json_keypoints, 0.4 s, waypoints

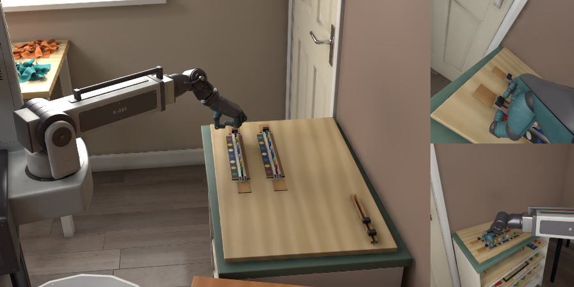R 630 190 824, 2 4 -100, 97 -24 1, 14, tips 18 25 104, 18 71 106, 6 36 86, -9 31 78, -19 32 70. Base. Camera 101 -1509 1793, 23 84 -50, 96 -29 -3
{"arm": {"points": [627.6, 186.0, 943.4, 613.8, 194.6, 823.4, 646.4, 186.4, 823.7], "thumb": [17.5, 24.9, 103.5], "index": [17.7, 70.8, 105.6], "middle": [6.4, 36.2, 86.4], "ring": [-9.0, 31.2, 78.0], "little": [-18.7, 31.8, 70.0]}, "base": [0.0, 0.0, 0.000]}

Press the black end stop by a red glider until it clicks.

{"arm": {"points": [621.3, 186.9, 943.6, 607.3, 195.5, 823.6, 640.0, 187.3, 823.9], "thumb": [16.9, 25.3, 103.6], "index": [17.7, 70.7, 105.5], "middle": [6.4, 36.4, 86.6], "ring": [-8.5, 31.2, 77.0], "little": [-17.9, 32.3, 69.8]}, "base": [-0.2, -0.2, 0.000]}
